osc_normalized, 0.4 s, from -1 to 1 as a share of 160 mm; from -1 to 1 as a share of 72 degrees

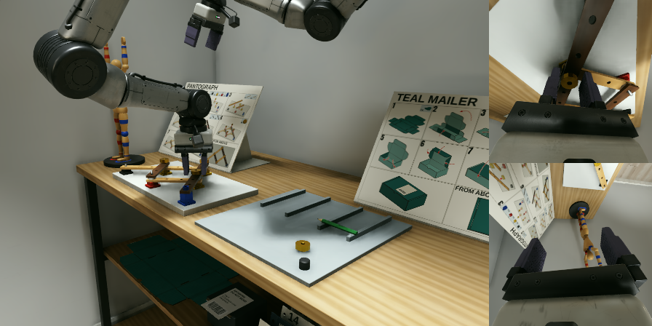R 494 237 396, 15 35 -93, -85 53 6, 94. L 270 247 66, -1 0 -100, 0 100 0, 35. Camera -702 146 336, 97 -3 -25, -3 -100 -1

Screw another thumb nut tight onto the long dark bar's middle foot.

[0.000, 0.000, 0.000, 0.000, 0.000, 0.000, -1.00, 0.001, 0.000, 0.002, 0.001, -0.003, 0.712, 0.26]
